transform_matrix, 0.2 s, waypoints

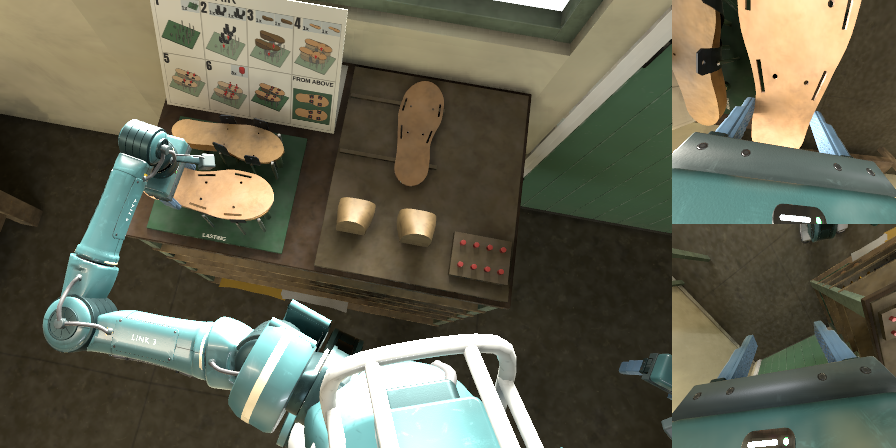R 327 -362 1038, 0 -1 -100, 0 100 -1, 80. L 241 584 1000, 0 0 -100, -97 -23 0, 78. Base. Camera 97 150 1951, 23 12 -97, 48 -88 0
right matrix: -1.000 0.001 0.000 0.327 0.001 1.000 -0.011 -0.362 0.000 -0.011 -1.000 1.038; gripper: 0.080
left matrix: 0.229 -0.973 0.000 0.241 -0.973 -0.229 -0.001 0.584 0.001 0.000 -1.000 1.000; gripper: 0.078
base: 0.000 0.000 0.000

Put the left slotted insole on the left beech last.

left matrix: 0.238 -0.971 0.001 0.241 -0.971 -0.238 -0.001 0.583 0.001 -0.001 -1.000 0.993; gripper: 0.068
